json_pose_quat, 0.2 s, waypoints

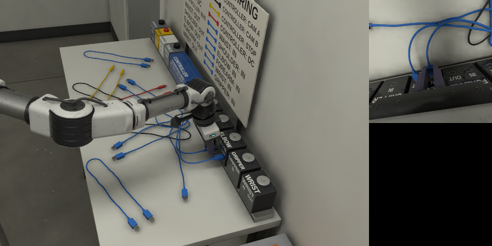R 914 23 853, 22 5 -98, -24 97 0, 15. Base. Camera 710 -867 1696, 10 76 -64, 99 -9 6
{"arm": {"position": [0.914, 0.023, 0.853], "rotation": [0.111, -0.119, 0.987, 0.013], "gripper": 0.015}, "base": [0.000, 0.000, 0.000]}

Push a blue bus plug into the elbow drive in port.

{"arm": {"position": [0.929, 0.026, 0.853], "rotation": [0.113, -0.117, 0.987, 0.011], "gripper": 0.000}}
